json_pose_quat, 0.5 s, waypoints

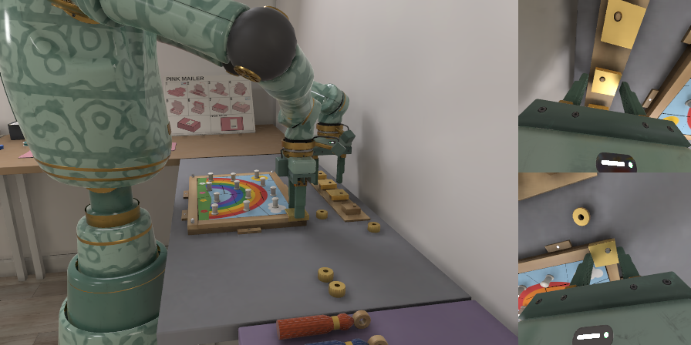R 419 -162 37, -1 -1 -100, 0 -100 1, 44. L 556 36 31, -1 -1 -100, -100 -1 1, 58. Base. Camera 221 -924 357, 15 95 -29, 99 -16 -1
{"right": {"position": [0.419, -0.162, 0.037], "rotation": [0.004, 1.000, -0.001, -0.006], "gripper": 0.044}, "left": {"position": [0.556, 0.036, 0.031], "rotation": [0.007, 0.709, -0.705, 0.001], "gripper": 0.058}, "base": [0.000, 0.000, 0.000]}

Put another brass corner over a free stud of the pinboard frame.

{"right": {"position": [0.420, -0.160, 0.035], "gripper": 0.059}, "left": {"rotation": [0.005, 0.709, -0.705, 0.004], "gripper": 0.034}}
